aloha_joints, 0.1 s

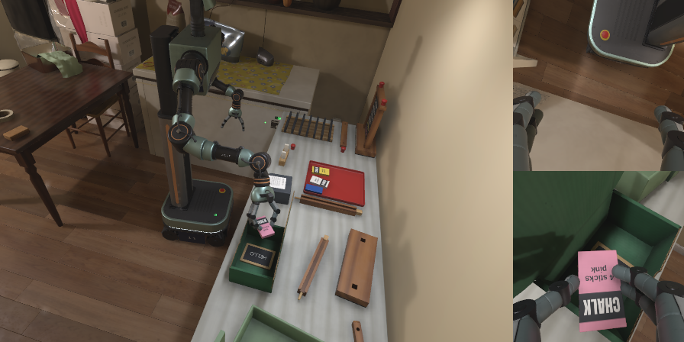R joints 7 63 79 32 -76 144, 470 -727 953, 19 -53 -83, -88 -47 10, 41, tips 0 -30 145, 12 23 145, -12 32 147. L joints -38 26 109 29 -74 17, 180 320 678, -9 -10 -99, -98 -18 11, 126, tips 0 75 145, 12 -74 147, -12 -74 147. Torso joints 742. Base. Camera 452 -1456 1831, -3 76 -65, 99 11 8
[-0.665, 0.456, 1.908, 0.500, -1.290, 0.303, 1.00, 0.000, 0.075, 0.145, 0.012, -0.074, 0.147, -0.012, -0.074, 0.147, 0.126, 1.097, 1.381, 0.550, -1.325, 2.513, 0.32, 0.000, -0.030, 0.145, 0.012, 0.023, 0.145, -0.012, 0.032, 0.147, 0.742, 0.000, 0.000, 0.000]

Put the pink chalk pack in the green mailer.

[-0.665, 0.456, 1.908, 0.500, -1.290, 0.303, 1.00, 0.000, 0.075, 0.145, 0.012, -0.074, 0.147, -0.012, -0.074, 0.147, 0.197, 1.089, 1.230, 0.555, -1.252, 2.396, 0.21, 0.000, -0.022, 0.143, 0.012, 0.023, 0.145, -0.012, 0.021, 0.145, 0.742, 0.000, 0.000, 0.000]
